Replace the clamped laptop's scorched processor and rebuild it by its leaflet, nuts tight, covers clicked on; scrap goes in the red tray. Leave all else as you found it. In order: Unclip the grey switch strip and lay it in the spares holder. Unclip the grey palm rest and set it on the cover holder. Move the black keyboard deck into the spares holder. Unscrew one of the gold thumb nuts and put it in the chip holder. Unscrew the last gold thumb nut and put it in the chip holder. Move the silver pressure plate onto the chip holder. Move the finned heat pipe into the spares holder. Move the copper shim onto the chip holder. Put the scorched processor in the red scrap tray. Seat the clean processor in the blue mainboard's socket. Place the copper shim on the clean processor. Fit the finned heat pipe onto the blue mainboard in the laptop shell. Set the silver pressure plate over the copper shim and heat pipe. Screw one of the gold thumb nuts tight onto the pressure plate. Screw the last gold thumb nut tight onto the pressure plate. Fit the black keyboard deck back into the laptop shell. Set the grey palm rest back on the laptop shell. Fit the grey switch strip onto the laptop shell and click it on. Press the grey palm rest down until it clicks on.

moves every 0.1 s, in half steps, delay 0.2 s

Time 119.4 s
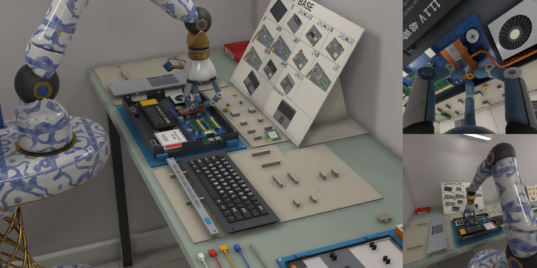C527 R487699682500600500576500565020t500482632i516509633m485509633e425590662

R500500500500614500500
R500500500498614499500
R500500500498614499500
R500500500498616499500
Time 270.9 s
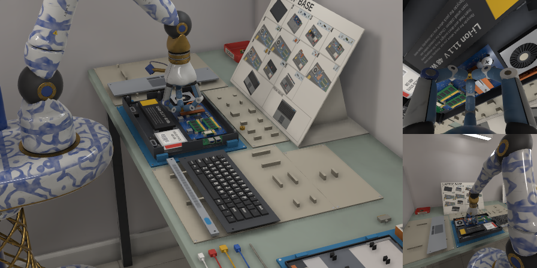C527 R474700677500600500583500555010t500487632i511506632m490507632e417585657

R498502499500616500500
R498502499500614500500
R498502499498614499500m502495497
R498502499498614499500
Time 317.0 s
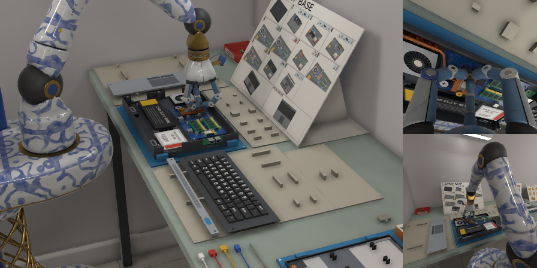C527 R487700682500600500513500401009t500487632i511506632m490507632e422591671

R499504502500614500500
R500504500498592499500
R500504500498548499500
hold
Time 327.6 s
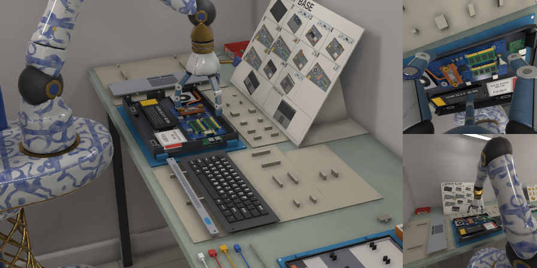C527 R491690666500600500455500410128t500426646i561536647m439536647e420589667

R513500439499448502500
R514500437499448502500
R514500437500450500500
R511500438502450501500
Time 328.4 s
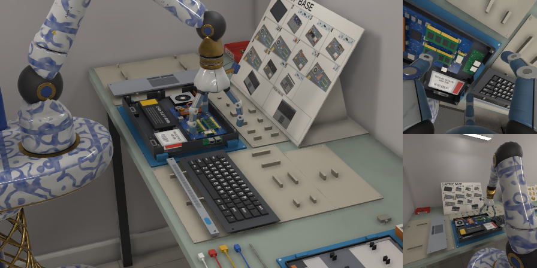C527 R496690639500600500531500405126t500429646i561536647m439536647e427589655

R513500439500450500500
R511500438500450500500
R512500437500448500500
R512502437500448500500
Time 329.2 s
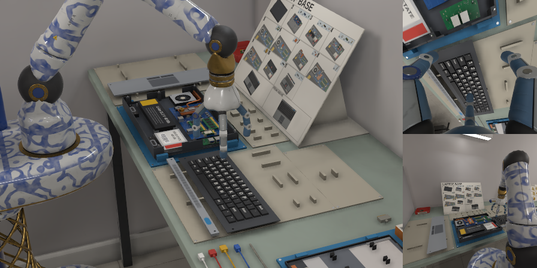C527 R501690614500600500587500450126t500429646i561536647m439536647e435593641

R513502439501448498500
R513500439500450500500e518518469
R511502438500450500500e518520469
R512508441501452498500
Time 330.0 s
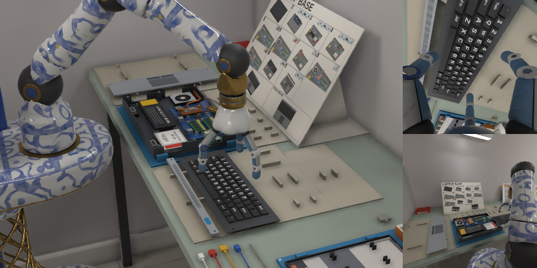C527 R506691586500600501596500527126t500429646i561535647m439536647e442601625

hold
R500500500
hold
hold
R500510500
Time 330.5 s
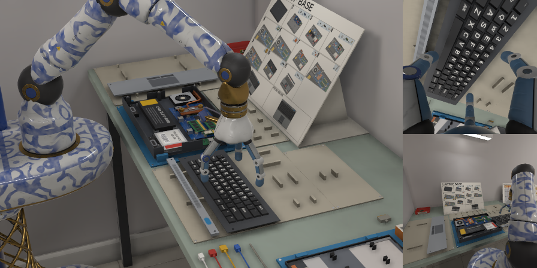C527 R506695584500600500595500532126t500429646i561535647m439536647e444602624

R500520500
R502524501
R502522501
R500518500
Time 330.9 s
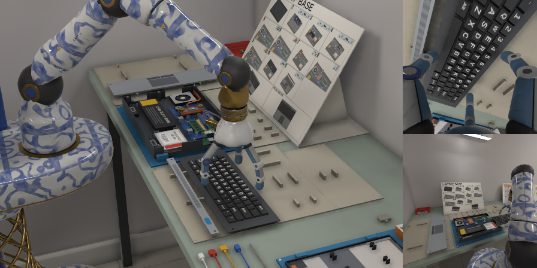C527 R507697584500600500595500532126t500429646i561535647m439536647e444603623

R500514500
hold
hold
Rt500503501i498499500m502499500
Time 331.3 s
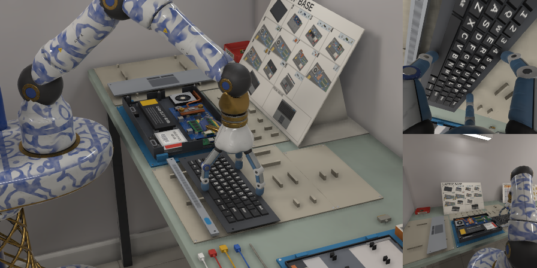C527 R507701584500600500595500532126t500429646i561535647m438535647e446604623

Rt500508501i493496500m507496500
Rt500512501i490494500m511494500
Ri490494500m511494500
Rt500510500i490494500m511494500
Rt500509500i490494500m511493500
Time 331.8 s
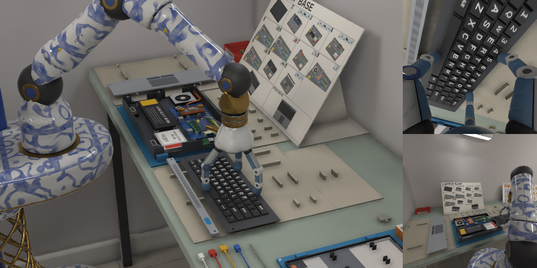C527 R507701584499600500595501532113t500433646i554532647m446532646e446604623

Rt500509500i491494500m505497500
Rt500497500i495497500m505497500
Ri496497500m505496500
Ri496497500
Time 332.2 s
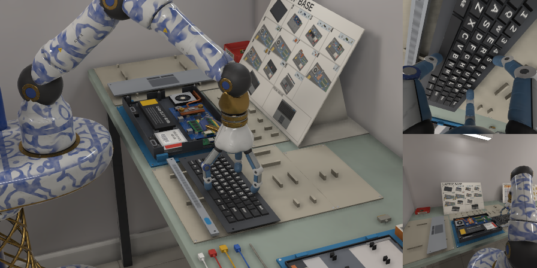C527 R507701584500600500595500532100t500436646i547528646m452529646e446604623

Ri496497501m505496501
Rt500508501m503498501
Rt500513501i493495500m507495500
Rt500515501i489493499m511493499
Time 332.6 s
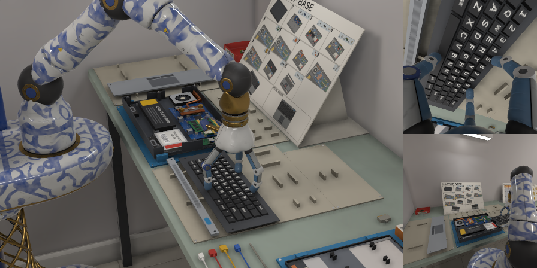C527 R507701584500600500595500532098t500434646i545527647m455526646e446604623

Ri489493499
Rt500515500i490492499m510492499
Ri493492499
hold
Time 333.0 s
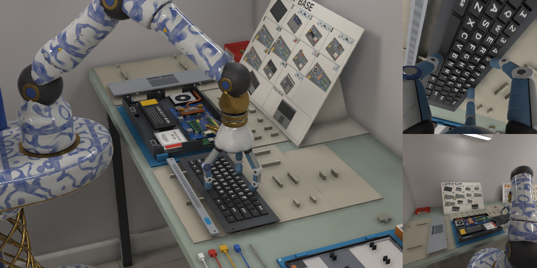C527 R507701584500600500595500532092t500436646i541527646m459527646e446604623

Ri494491499m507490499
hold
R500504500
R500502500
R500500500
Ri495490499m506490499
hold
R500498500
hold
Ri496490499m505489499
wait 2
R500496500
R500492500
R500482500i497489499m503489499
R499468502
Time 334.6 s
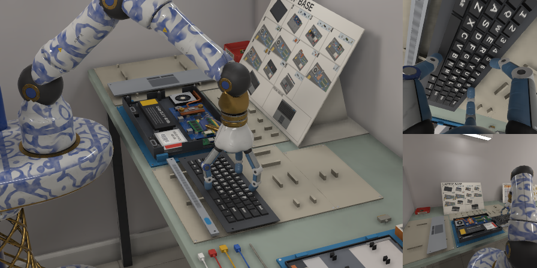C527 R507700584500600500595500532092t500436646i541527646m459527646e445604623

R498448508
R495434518
R488448550
R480470584
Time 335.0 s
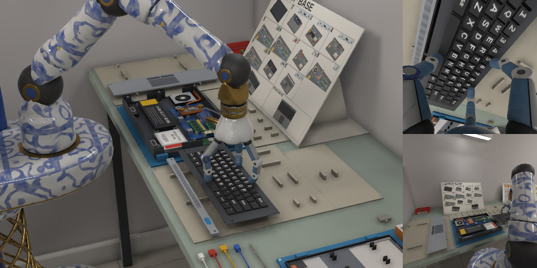C527 R507694585500600500595500532092t500436646i541526646m459526646e443601624

R478486601
R476494602
R475498604
R477498605i492493499m508492499
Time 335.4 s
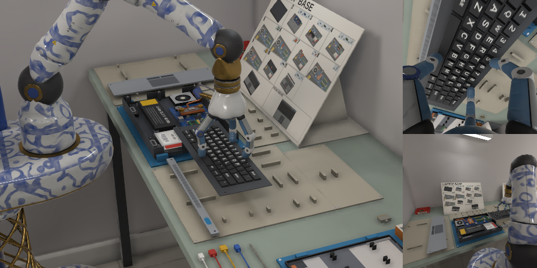C527 R503686600501600500595499532092t500436646i541526646m459526646e435594632

R477498605
R477498603
R476498602499498502500
R475498604
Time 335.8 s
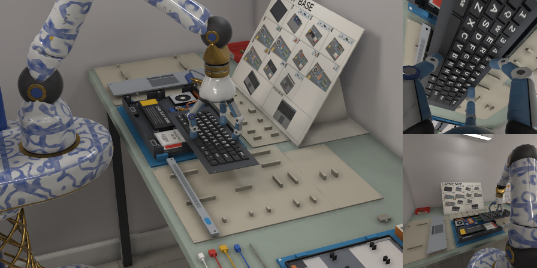C527 R498686623501600500595499532090t500436646i539527646m461527646e428588641

R475498604
R476498602
R477498605
R476500602i496491499
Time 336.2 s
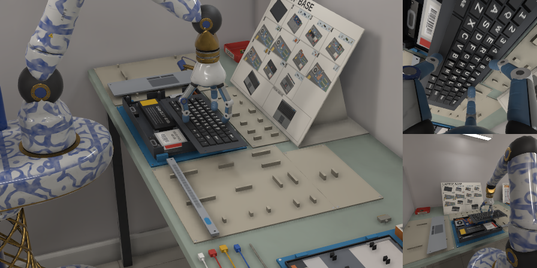C527 R492686645500600499595500532089t500436646i538527646m462527646e422586647

R478500592
R480500580
R486508554
R494516526
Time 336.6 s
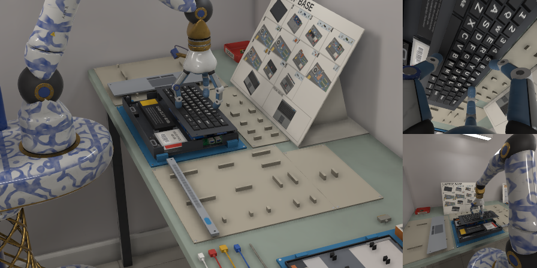C527 R487686666500600499595500532089t500436646i538527646m462527646e419585652

R498514508
R499504502
hold
hold
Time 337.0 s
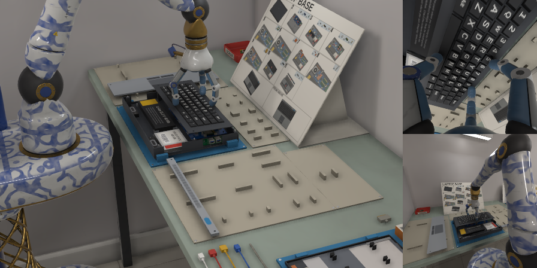C527 R486689674500600499595500532089t500436646i538527646m462527646e419586655

Rm504490499
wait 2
R501504498
R504510497
R504514497
R501512498
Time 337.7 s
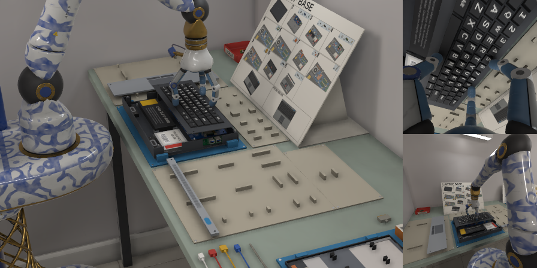C527 R486690674500600500595500532089t500436646i538527646m462527646e420586655

R498506499i496490499
hold
hold
hold
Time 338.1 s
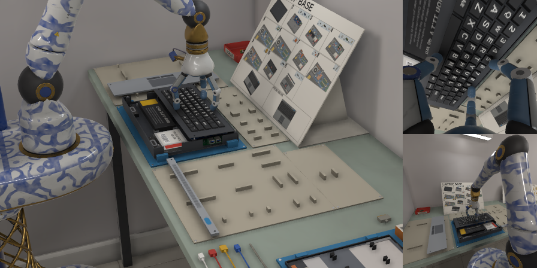C527 R486692673500600500595500532089t500436646i538527646m462527646e421586655

hold
R499504502
R499508502
R499508502
R500506500
hold
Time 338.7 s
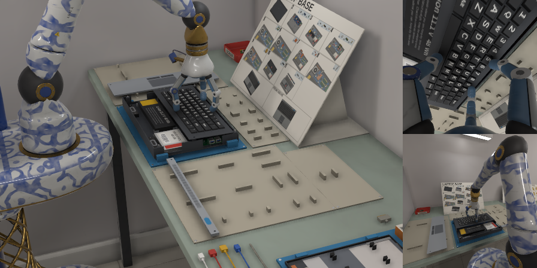C527 R486693674500600500595500532089t500436646i538527646m462527646e422587656

hold
hold
Ri497490499m503490499
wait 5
Rt500502501i505503500m495503500
Rt500494499
R500500500t500492498
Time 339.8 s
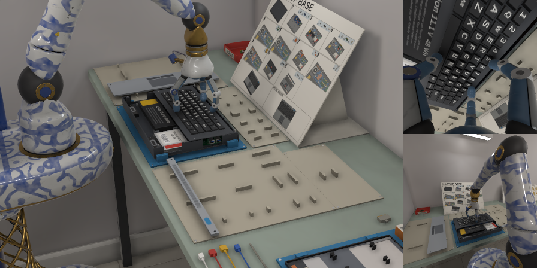C527 R486694674500600500595500533089t500436646i538527646m462527646e422587656

Rt500492499i505503500m495504500
Ri506502500m494502500
Rt500501501i506500500m494500500
Rt500501501i505499500m495499500
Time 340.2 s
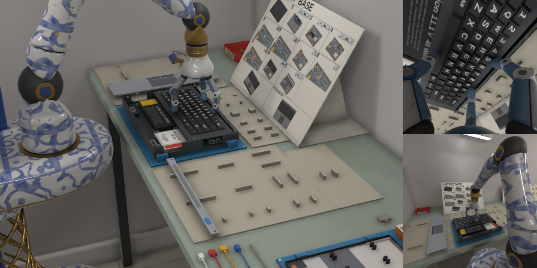C527 R486694674500600500595500532101t500429645i543530646m457530646e422587656

Rt500501501m497499500
hold
Rt500500501
Rt500499500
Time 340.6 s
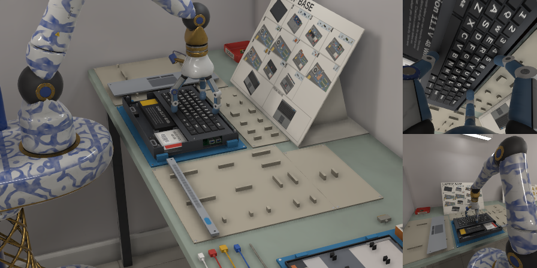C527 R486694674500600500595500532108t500430647i549530646m450529646e422587656

Rt500498500
Rt500498500
hold
Rt500498500
Rt500498500
Rt500498500i501499500
Rt500498500
Rt500498500
Rt500503502
Rt500497499
Rt500496499
hold
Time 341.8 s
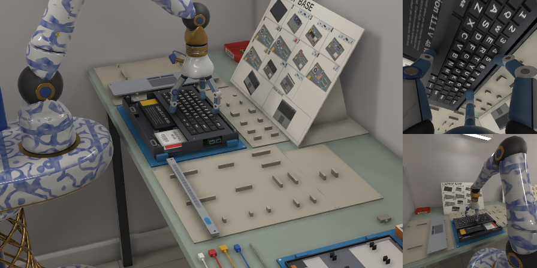C527 R486694674500600500595500532111t500425647i550528646m450529646e422587656

Rt500497499
Rt500498499
hold
Rt500499500
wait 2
R500498500t500499500
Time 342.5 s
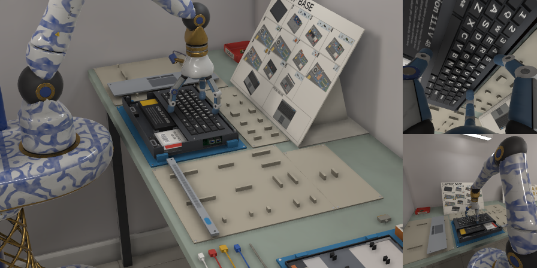C527 R486694674500600500595500532115t500419645i550528646m450529646e422587656

R500496500t500498500
hold
Rt500498499
Rt500497499
hold
Rt500503502
Rt500498499
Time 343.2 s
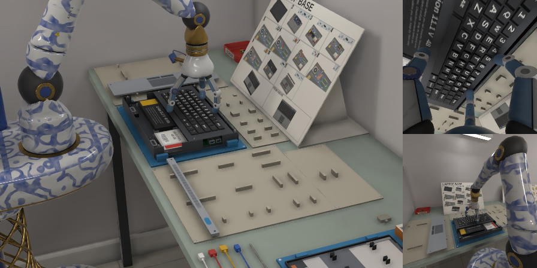C527 R486693674500600500595500532118t500415644i550528646m450529646e422587656

hold
hold
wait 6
R498480504501502498500
R495464511501508498500
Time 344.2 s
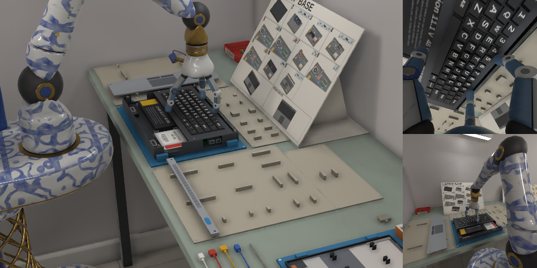C527 R486693674500600500595500532119t500412643i550528646m450529646e422587656

R487472527498520499500
R482490545498532499500
R480498553499536497500
R478500554499538497500
